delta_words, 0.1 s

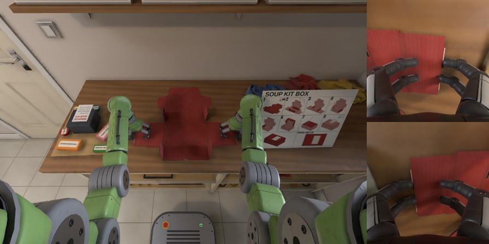R 252 744 435, -13 99 0, -99 -13 -1, 48, tips 18 -34 131, 18 29 131, -18 30 131, -18 -31 131. L -232 745 428, 13 99 0, -99 13 -1, 43, tips 18 34 131, 18 -25 130, -18 -25 130, -18 31 130. Base. Head 0 55. Camera 747, 0 82 57, 100 0 0

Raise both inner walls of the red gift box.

R left 5 near 1 tipleft 1 close 15t500509499i500500500m500500500r500503499 L right 5 up 1 tipright 1 close 16t500494499i500501500m500501500r500494499 B500500500
